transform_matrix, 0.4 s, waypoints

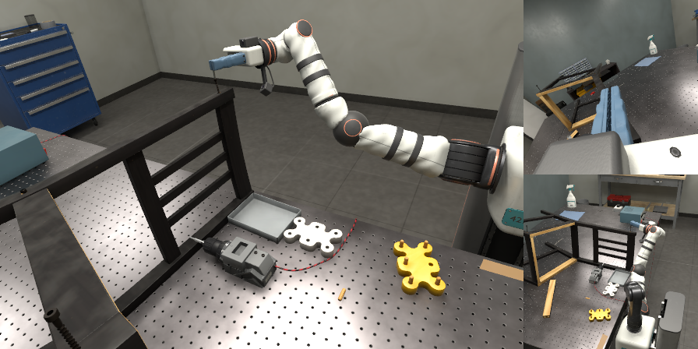R 247 -705 393, 91 -41 4, -40 -90 -15, 3. Camera 876 -182 627, -68 -47 -56, -51 86 -10
matrix: -0.095 -0.402 0.911 0.247 -0.123 -0.903 -0.411 -0.705 0.988 -0.151 0.036 0.393; gripper: 0.003

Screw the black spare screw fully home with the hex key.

matrix: -0.058 -0.425 0.903 0.248 -0.133 -0.894 -0.429 -0.705 0.989 -0.145 -0.004 0.390; gripper: 0.000
